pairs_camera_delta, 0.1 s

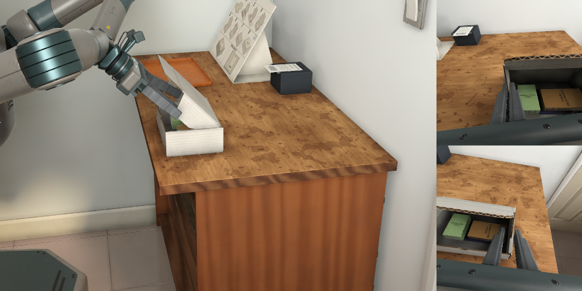R -111 -88 1553, 71 58 41, 19 40 -90, 22. L -122 -152 1748, 81 42 40, 27 33 -90, 2. Base. Camera 682, 0 -91 -41

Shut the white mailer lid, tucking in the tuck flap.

R: position x=-19 y=-15 z=-25 rotation rx=-6.2 ry=-9.5 rz=+4.1 | L: position x=+0 y=+1 z=+0 rotation rx=+0.0 ry=-0.1 rz=+0.4 grip=-2 | base forward=+0 left=+0 turn_left=+0.0
